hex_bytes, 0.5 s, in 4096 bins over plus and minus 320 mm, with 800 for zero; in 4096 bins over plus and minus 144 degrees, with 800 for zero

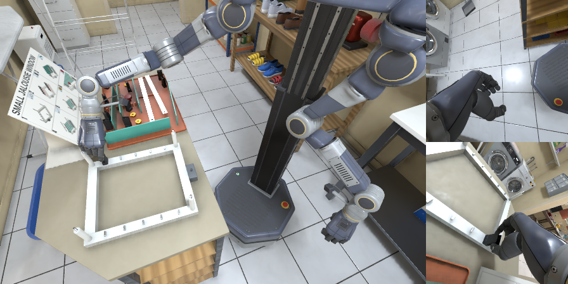R -388 619 458, -20 98 -5, 27 0 -96, 11, tips 13 31 123, 15 67 125, 6 46 62, -10 43 56, -22 42 51. L 467 841 290, 26 91 33, 56 -42 71, 38, tips 15 -20 124, 21 -73 125, 4 -74 125, -12 -74 122, -28 -76 110. Base. Camera 1547, 1 77 64, 100 -1 0

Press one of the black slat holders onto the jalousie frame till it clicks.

7DC7F0727804801815D447FE7D68047FF81C8028008008068027F8809800800800802803800800800800994800800800800800800800800800800800800800800800800800800
